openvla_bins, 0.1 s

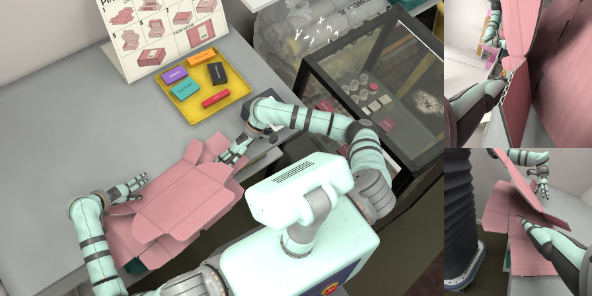R 63 51 1676, 15 74 66, -97 25 -6, 25, tips 46 87 62, 22 121 81, 4 130 84. L -300 138 1599, -10 10 99, -81 58 -13, 30, tips 53 -80 68, 23 -119 82, 3 -127 89. Base. Camera 2340, 7 -48 -87

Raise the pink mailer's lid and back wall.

128 128 128 128 128 128 33 128 128 128 128 128 128 128 128 128 120 121 125 117 133 110 159 130 129 126 128 128 128 128 128 128 128 128 128
